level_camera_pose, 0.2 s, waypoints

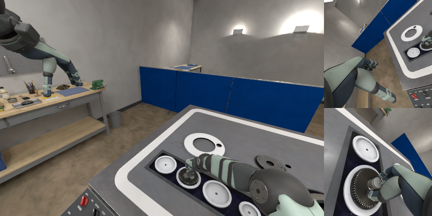R 143 606 493, 0 100 0, -25 0 97, 22, tips 13 15 104, 12 63 105, 6 36 62, -9 34 55. L -263 105 357, 0 100 0, -22 0 -97, 81, tips 13 10 103, 18 -89 104, 3 -89 105, -11 -90 102. Base. Camera 643, 0 42 91, 100 0 0
R536651373500600500475500597022t500500500i500500500m500500500r500500500 L434526339500600500478500403081t500500500i500500500m500500500r500500500 B500500500

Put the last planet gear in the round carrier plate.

R536651373500600500475500597016t499504500i500496500m500500499
